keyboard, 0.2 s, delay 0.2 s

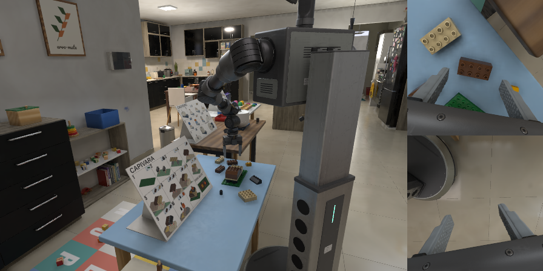R 652 477 1338, 0 100 0, 22 0 98, 74. L 161 555 1353, 0 100 0, 99 0 15, 83. Base. Camera 619, -1 30 95, 100 3 0

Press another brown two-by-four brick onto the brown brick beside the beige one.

L> a1 f19 i1
